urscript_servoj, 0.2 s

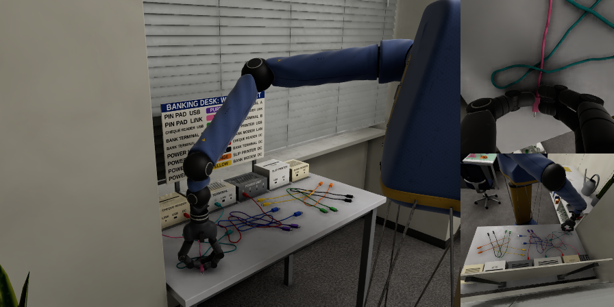R joints 87 -6 -126 81 -55 1 -39, 690 191 6, 1 -2 -100, -78 -62 0, 3, tips 0 -15 159, 15 10 161, -15 13 160. Torso joints 859. Camera 118 1081 721, 44 -85 -29, -89 -45 -2
servoj([1.5223, -0.1065, -2.2030, 1.4175, -0.9632, 0.0237, -0.6881])
rq_move(249)
set_thumb([0.000, -0.015, 0.159])
set_index([0.015, 0.010, 0.161])
set_middle([-0.015, 0.013, 0.160])
set_torso([0.859])

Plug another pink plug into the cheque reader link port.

servoj([1.5219, -0.1074, -2.2029, 1.4166, -0.9647, 0.0239, -0.6881])
rq_move(255)
set_thumb([0.000, 0.000, 0.150])
set_index([0.015, -0.002, 0.153])
set_middle([-0.015, 0.000, 0.153])
